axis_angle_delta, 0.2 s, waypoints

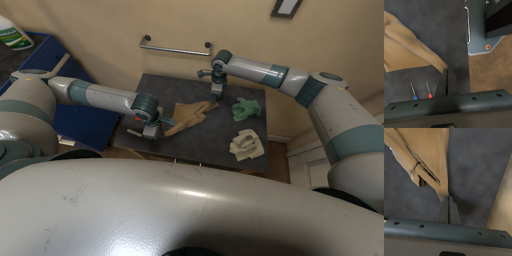R 601 -36 805, -1 0 -100, 100 -2 -1, 2. L 344 198 820, 1 0 -100, -100 2 -1, 2. Base. Camera 115 10 1470, 41 6 -91, 15 -99 0

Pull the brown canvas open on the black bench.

right position: 0.1 -0.1 0.0; rotation: -0.61 -0.79 -0.11 0.4; gripper: 0.3
left position: -0.7 0.4 -0.1; rotation: 0.58 0.78 -0.24 0.4; gripper: 0.3
base: 0.0 0.0 0.0
